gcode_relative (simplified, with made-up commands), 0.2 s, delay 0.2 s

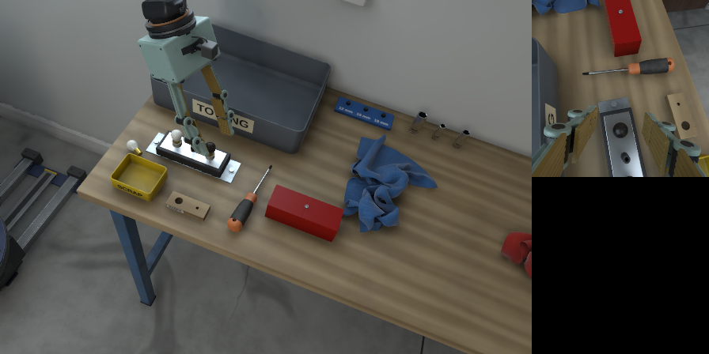R 832 373 108, 41 -11 -91, -29 -96 -1, 68. Camera 1084 -180 825, -12 57 -81, 92 37 12

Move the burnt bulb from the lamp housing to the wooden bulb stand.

G91 G1 X0.1 Y-0.1 Z-8.3
